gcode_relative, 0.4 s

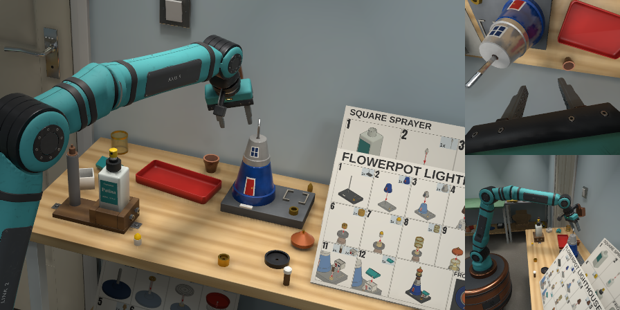R 914 -35 200, 43 4 -90, -53 82 -22, 58. Camera -545 -969 1069, 73 47 -49, 56 -82 5

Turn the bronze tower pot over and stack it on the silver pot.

G91 G1 X5.8 Y25.6 Z-12.6 A1.8 B-5.1 C-15.2 S58.3
